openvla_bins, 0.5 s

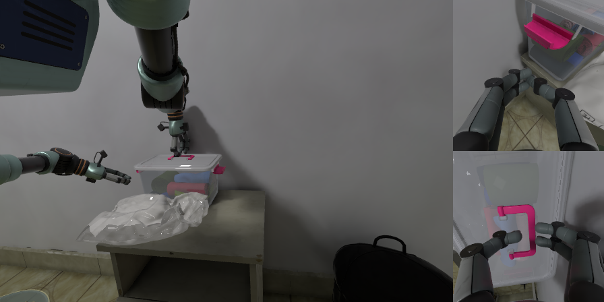R -183 17 904, 8 95 31, 21 -32 92, 18, tips 0 -18 129, 12 17 131, -12 17 131. L -405 118 899, 72 36 59, 57 16 -80, 0, tips 0 5 145, 12 -3 146, -12 -5 146. Base. Camera 388, -6 -97 -23

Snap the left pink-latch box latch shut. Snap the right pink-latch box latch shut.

168 110 107 151 71 124 5 128 133 129 128 120 128 128 121 128 128 128 128 128 128 128 0 128 128 128 128 128 128 128 128 128 128 128 128
